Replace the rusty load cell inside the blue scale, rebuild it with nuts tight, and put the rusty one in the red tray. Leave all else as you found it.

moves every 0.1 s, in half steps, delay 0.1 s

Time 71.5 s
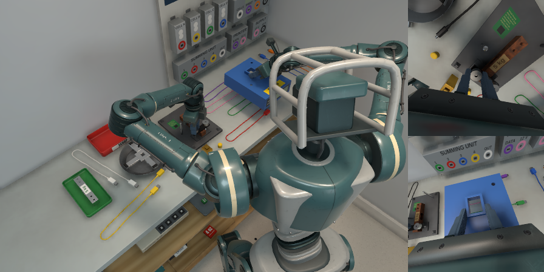C549 R543710512452572550573500569041e639654461 L484738460500600499511501599024e441660404

L500498502500384500500e507486504
L500498502500394500500
L500498500500432500500
L500498500500474500500
hold
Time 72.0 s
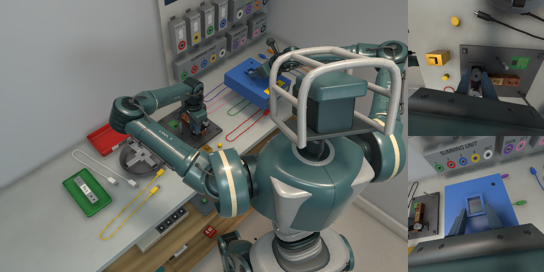C549 R543710512452572550573500569041e639654461 L484738460500600499443501582024e442657404

hold
L500498500500500500511
hold
hold
hold
L500502500500524500500
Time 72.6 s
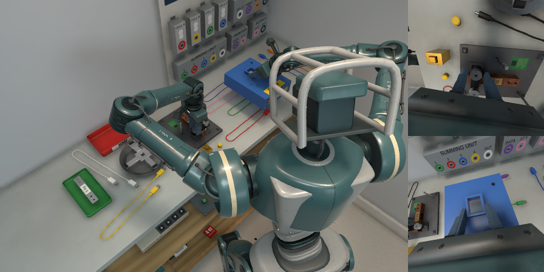C549 R543710512452572550573500569041e639654461 L484738461500600499443501582035e442657404

L500502500500564500500
L500500500500594500500
L498500498500604500500
L500500498500606500500e497506497
L500500500500606500500
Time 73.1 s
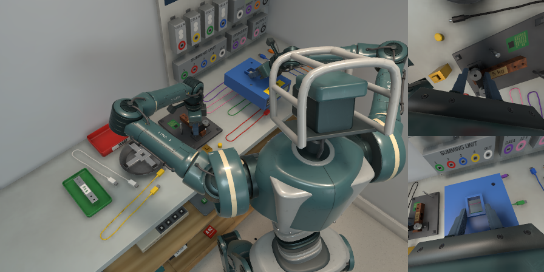C549 R543710512452572550573500569041e639654461 L484738461500600499498501600035e441660404

L500498500500606500500
L500500500500606500500
L500500500500606500500e498504500
L500500500500606500500
L500500500500606500500
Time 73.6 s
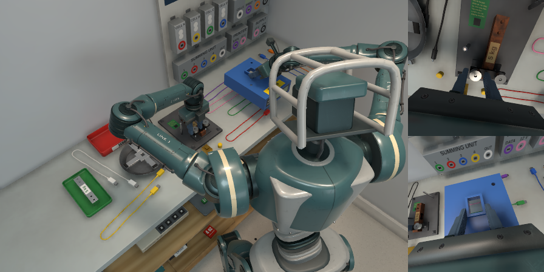C549 R543710512452572550573500569041e639654461 L484738461500600499581501559035e440662404

L500500500500606500500
L500500500500608498500e497504497
L500500500500608498500
L500500500502606500500
L500500500502606500500
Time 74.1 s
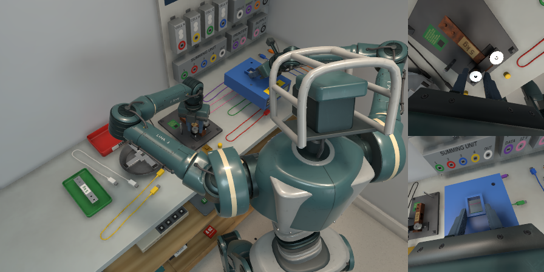C549 R543710512452572550573500569041e639654461 L484738461500600499590499457035e439664403

L500500498500606500500
L500500498500606500500e500502500
L500500500500606500500
L500500500500606500500
L500500500500606500500
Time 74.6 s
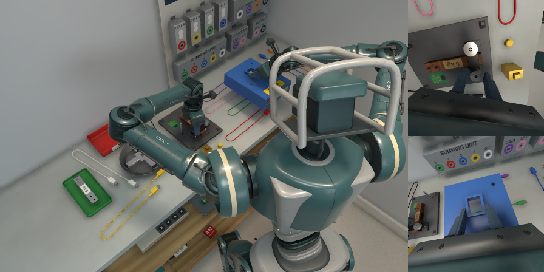C549 R543710512452572550573500569041e639654461 L484738461500600499516499401035e438666403

L500500500500606500500e498506500
L500500500500606500500
L500500500500606500500
L498500498500604500500e500502500
L500500500500606500500
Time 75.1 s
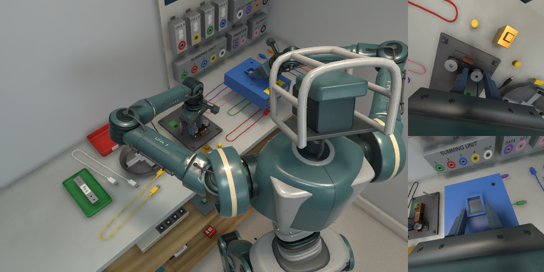C549 R543710512452572550573500569041e639654461 L484738461500600499427500431035e438667403

L500498500500606500500
L500500500500606500500
L500500500500584500500e500500500
L500500500500542500500
hold
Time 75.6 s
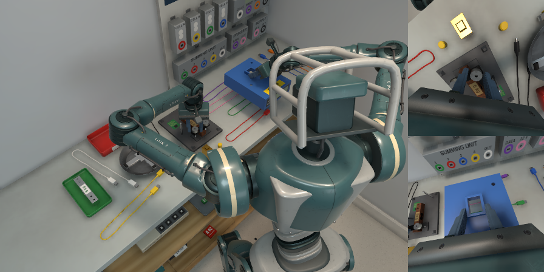C549 R543710512452572550573500569041e639654461 L484738461500600499400500509035e438668403

hold
L500500500500498500465
hold
hold
hold
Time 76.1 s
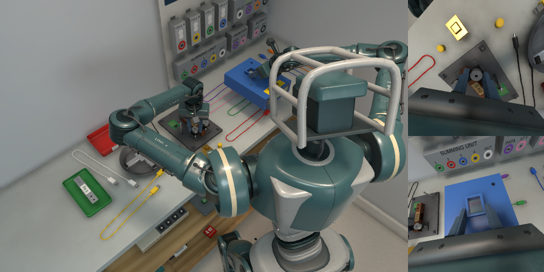C549 R543710512452572550573500569041e639654461 L484738461500600499400500510026e438668403

L500500498
hold
L500500498500494500500
L500500498500456500500
L500500498500416500500
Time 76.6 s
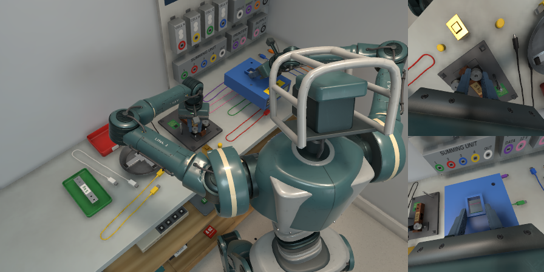C549 R543710513452572550573500569041e639654461 L484738461500600499400500505024e438668403

L500500498500396500500e502492500
L500500498500392500500
L502500498500390500500
L502500498500392500500
L502500498498392500500e503492503
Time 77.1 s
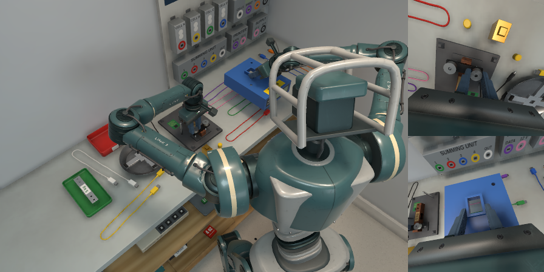C549 R543710512452572550573500569041e639654461 L484738461500600499445500417024e438667403

L502500498498390500500
L502500500500390500500
L502500500500392500500
L502500500498394500500e503492503
L502498500498398500500
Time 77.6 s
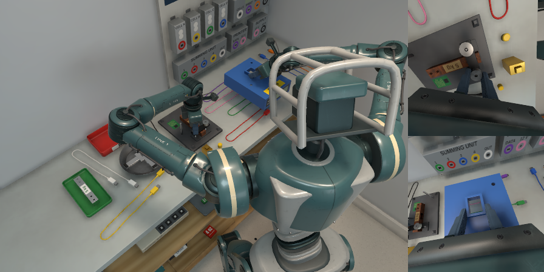C549 R543710512452572550573500569041e639654461 L483738460500600499539499408024e438665403

L502496500500434500500
L502492502500474500500
hold
hold
hold
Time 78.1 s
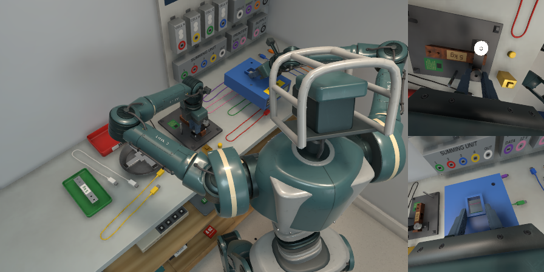C549 R543710512452572550573500569041e639654461 L484737460500600498564499423024e439665403

L502478500
L498458500
L482462490502496500500
L462488479500492500500
L460528479500490500500e484508472
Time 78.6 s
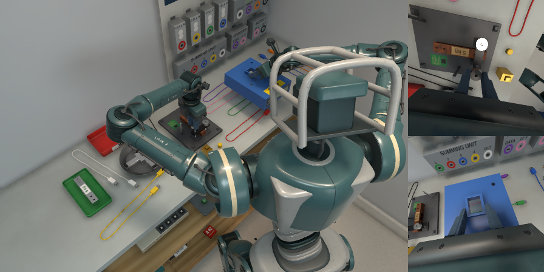C549 R543710512452572550573500569041e639654461 L481731459500600499565500424024e438663401

L471562483500492502500
L486572491
L495564497
L498548500
L500532500
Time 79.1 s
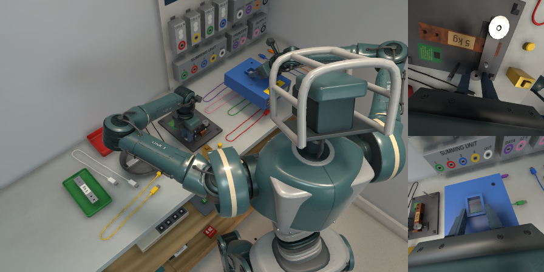C549 R543710512452572550573500569041e639654461 L476745456499600499569499427024e435668398

L500516500
hold
hold
L500508498500500500511
R500498500
hold
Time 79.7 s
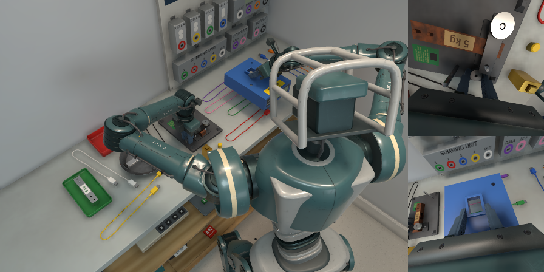C549 R543710512452572550573500569041e639654461 L476748456499600499568500427030e435669398

L502500500
L502496500
L502472500
L500442500500502500500
L500418502500512498500
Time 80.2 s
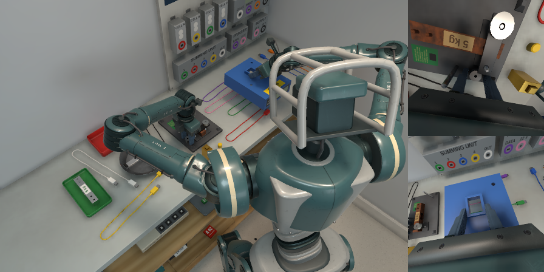C549 R543710512452572550573500569041e639654461 L476745456499600499568500427035e435667397

L503414503500528500500
L512432509500562500500e507474504
L523456515500594500500e513482517
L528476522500610500500e518488529
L531486525500614500500
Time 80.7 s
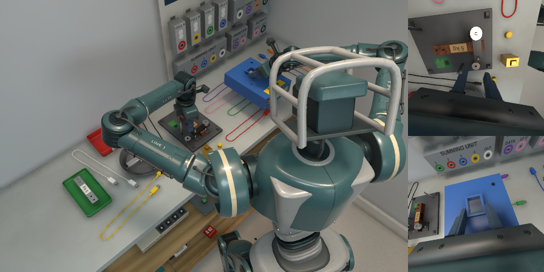C549 R543710512452572550573500569041e639654461 L479728459500600500523500403035e437662399

L535492526500614500500
L537496527500612500500
L535500526500614500500e523502536
L535504526500614500500e523502534
L534512524500612500500e523508534
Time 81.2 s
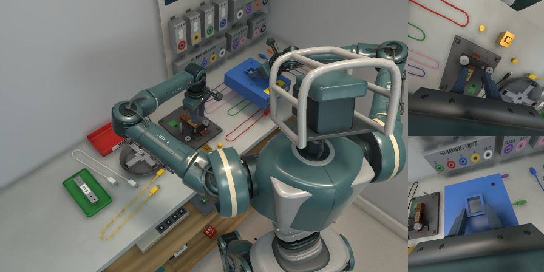C549 R543710512452572550573500569041e639654461 L488726466500600499428500431035e443663408

L532522521500612500500
L521534515500594500500
L512546509500574500500
L503546503500542500500
L502540498500516500500
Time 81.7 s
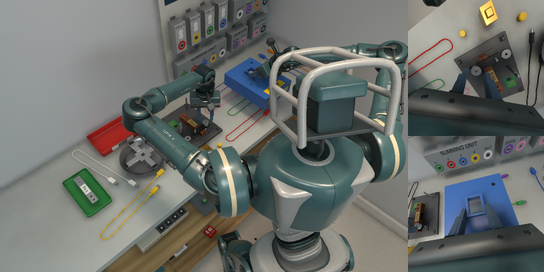C549 R543710512452572550573500569041e639654461 L494735470500600499400500507035e446669414

L500524498
L500510500
hold
hold
L500500500
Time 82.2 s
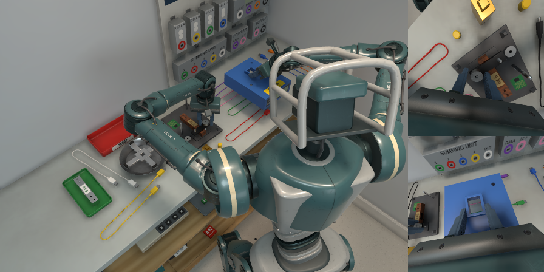C549 R543710512452572550573500569041e639654461 L494739470500600499400500510035e446670415

hold
L500500500500500500465
hold
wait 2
L502500498500492500500
L502500498500454500500
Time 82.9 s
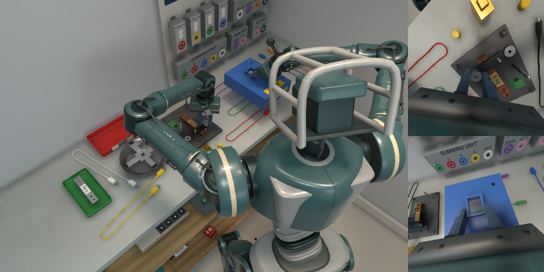C549 R543710512452572550573500569041e639654461 L494739470500600499400500508025e446670415

L502500498500412500500e502490500
L502500498500390500500
L502500498500384500500
L504500499500384500500
L504500499500386500500e504486501
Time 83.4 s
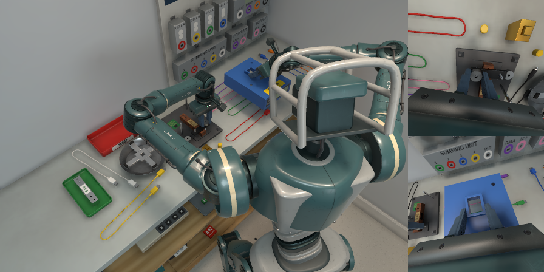C549 R543710512452572550573500569041e639654461 L494739470500600499426499433025e446669415

L504500499500386500500
L504500501500386502500
L504500501500384500500
L504500501500384500500
L504500501500384500500e504488501
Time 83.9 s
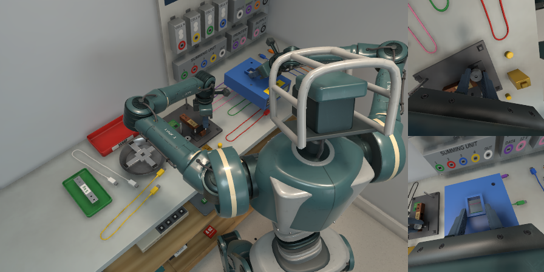C549 R543710512452572550573500569041e639654461 L494739470500600498530499405025e447666415

L504500501500386500500
L504498501500386500500
L503498503500384500500
L503498503500384500500e506484501
L502498502502384500500
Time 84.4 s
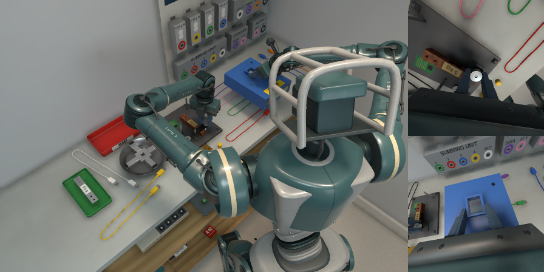C549 R543710512452572550573500569041e639654461 L494739470500600498594499467025e448665415

L502498502502386500500
L502498502500386502500
L502498502500386502500
L502498502502386502500e508482502
L502498502502384502500
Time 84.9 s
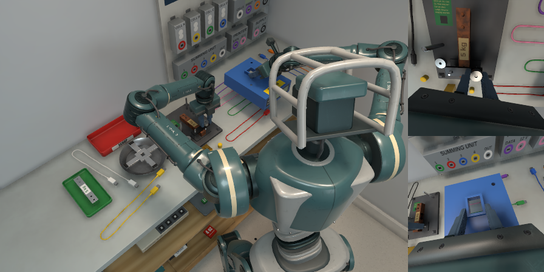C549 R543710512452572550573500569041e639654461 L494739470500600498570501571025e449661415

L500498502500384502500
L500498502500386500500
L500498502500386502500e512478503
L500498502500386502500
L500498502500394500500
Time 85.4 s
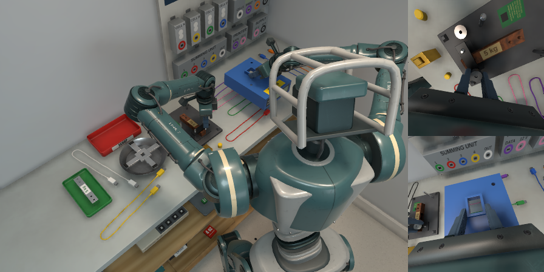C549 R543710512452572550573500569041e639654461 L494739470500600499484501599025e450657415

L500498502500432500500
hold
L500498502500496500500
hold
L500498502500500500510
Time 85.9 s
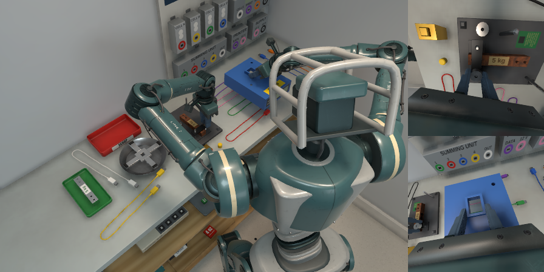C549 R543710512452572550573500569041e639654461 L494739470500600499446501584025e452655415

hold
hold
hold
L500500498500508500500
L500500498500546500500
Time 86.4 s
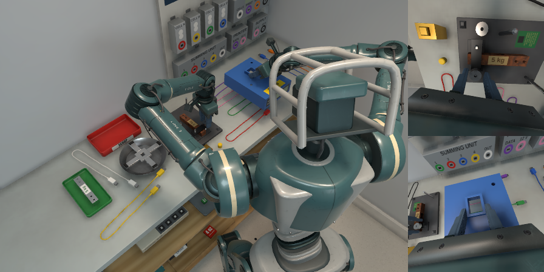C549 R543710512452572550573500569041e639654461 L494739470500600499447501585035e452655416

L500500500500588500500
L500502500500610500500
L500500500500614500500
L500500498500612500500e494510499
L500500500500614500500
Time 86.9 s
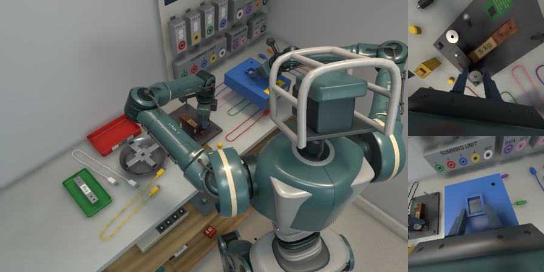C549 R543710512452572550573500569041e639654461 L494739470500600499526501597035e450659415

L500500500500614498500
L500500500500612498500
L498500500500612500500
L498500498500612500500e498506500
L500500500500614500500
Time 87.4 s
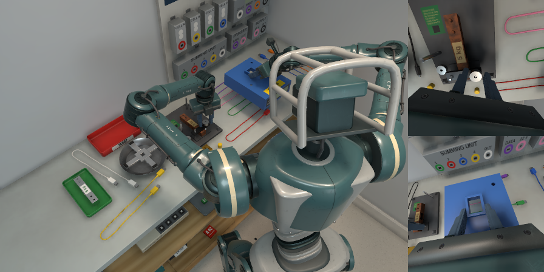C549 R543710512452572550573500569041e639654461 L494739470500600499596500527035e448662415

L500500500500612500500
L500500500500612500500
L500500500500614498500
L500500500500614498500e498506500
L500500500500614500500
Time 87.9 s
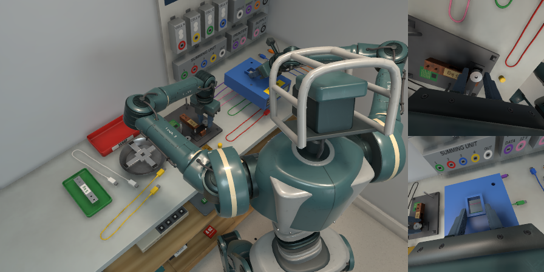C549 R543710512452572550573500569041e639654461 L494739470500600499573499432035e447665415

L500498500500612500500
L500500498500612500500
L500500500500612500500
L500500500500614500500e498506500
L500500500500614500500
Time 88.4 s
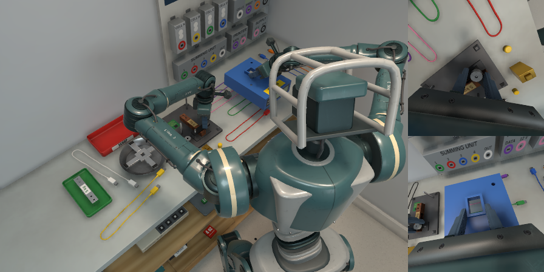C549 R543710512452572550573500569041e639654461 L494739470500600499479499402035e447667415

L500500500500614498500
L500500500498614498500e500502500
L500500500500614500500
L500500500500614500500
L500500498500612500500
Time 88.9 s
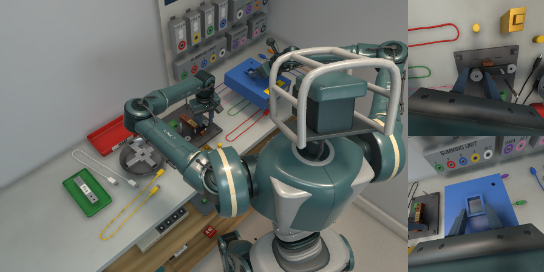C549 R543710512452572550573500569041e639654461 L494739470500600499405500468035e446668415

L500500500500612500500
L500500500500606500500
L500500500500568500500
L500500500500524500500
L500500498500504500500
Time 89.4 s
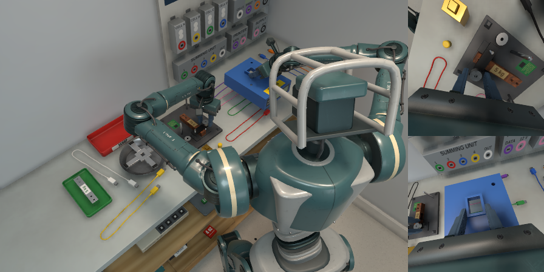C549 R543710512452572550573500569041e639654461 L494739470500600499412501547035e446671415

hold
L500500500500500500465
hold
hold
hold
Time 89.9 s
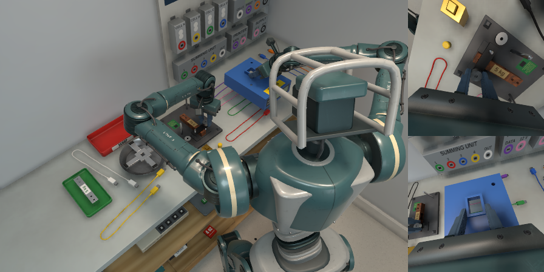C549 R543710512452572550573500569041e639654461 L494739470500600499412501547024e446671415

L500500500500492500500
L500500500500454500500e502490500
L500500500500412500500
L500500500500390500500
L500500500500388500500
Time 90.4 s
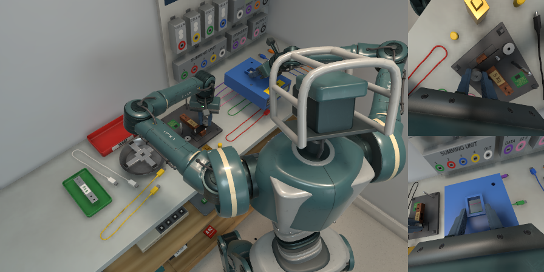C549 R543710512452572550573500569041e639654461 L494739470500600499400500507023e446670415

L500500500500386502500e502490500
L500500500500388502500
L500500500500386502500
L502500500500388502500e504488501
L502500500500386502500
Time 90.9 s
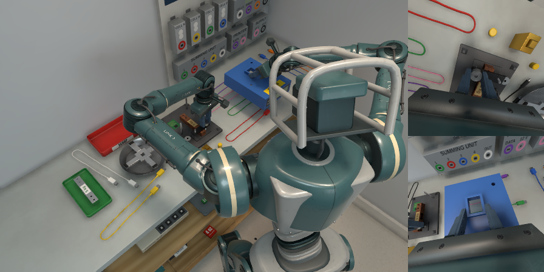C549 R543710512452572550573500569041e639654461 L494739470500600499452499412023e446668414

L502500500500388502500
L502498500500386502500
L502498500500386500500
L502498502500386500500e505488503
L502498502500388500500
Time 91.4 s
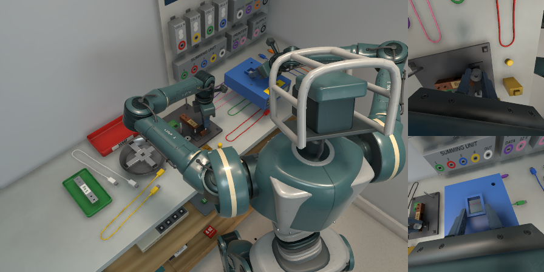C549 R543710512452572550573500569041e639654461 L494739470500600499541499409023e447667414

L502498502500386500500
L502498502500386502500
L502498502500386502500e507486504
L501498504500386502500
L501498504502386502500
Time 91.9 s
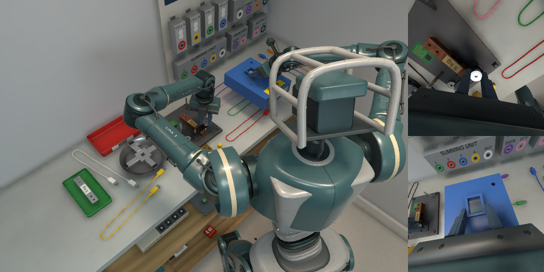C549 R543710512452572550573500569041e639654461 L494739470500600498599500488023e448664415

L501498504502386502500e506486501
L499498504502386502500
L499498504502386502500
L499498504500386502500e510480502
L499498504500386502500
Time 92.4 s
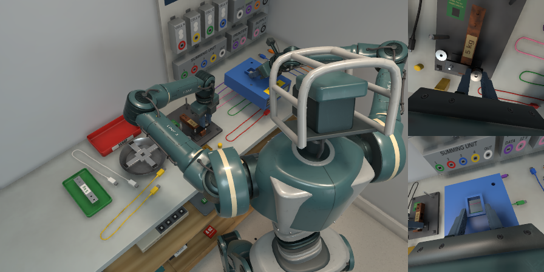C549 R543710512452572550573500569041e639654461 L494739470501600498561501579023e449661415

L499498504500384502500
L500498502500388502500
L500498502500388502500
L500498502500394502500
L500498502500434502500
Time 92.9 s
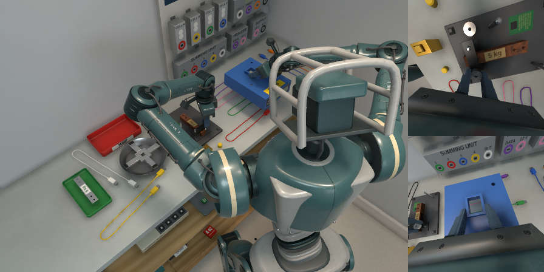C549 R543710512452572550573500569041e639654461 L494739470501600499456501590023e451656415

L500498502498474502500
hold
hold
L500498502500500500512
hold
